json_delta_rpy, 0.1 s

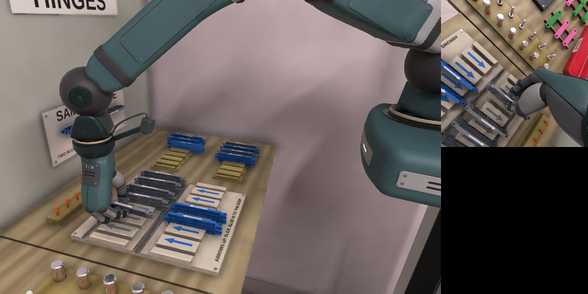R 567 275 63, 8 -60 -80, -11 79 -60, 4, tips 15 36 124, 24 56 125, 6 55 125. Base. Camera 215 647 414, 34 -85 -41, -92 -39 4

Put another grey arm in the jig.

{"arm": {"position": {"x": 0.8, "y": -2.9, "z": -2.2}, "grip": 0.00}}
